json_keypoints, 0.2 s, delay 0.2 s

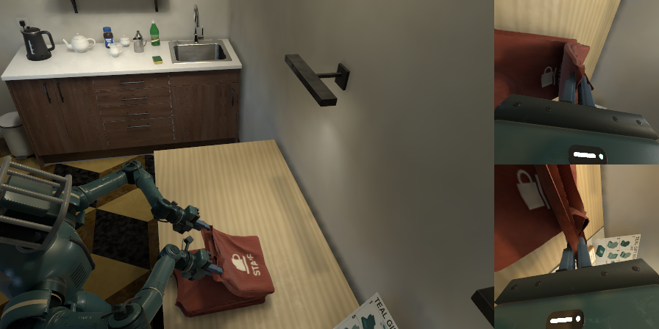R 578 -95 219, 76 -2 -64, 64 -1 76, 7. L 568 114 223, 75 -3 -66, 66 -1 75, 7. Base. Camera 436 -833 1318, 23 75 -62, 97 -25 5
{"right": {"points": [486.3, -92.8, 296.1, 569.5, -94.4, 208.6, 586.6, -94.8, 228.8]}, "left": {"points": [477.4, 117.3, 301.7, 576.5, 114.0, 232.8, 558.7, 114.3, 212.5]}, "base": [0.0, 0.0, 0.000]}

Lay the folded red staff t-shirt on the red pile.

{"right": {"points": [471.6, -93.5, 275.6, 553.9, -95.7, 187.5, 569.7, -95.9, 205.5]}, "left": {"points": [460.7, 118.9, 280.4, 557.7, 115.4, 208.7, 541.3, 115.6, 190.6]}, "base": [0.0, 0.1, 0.000]}
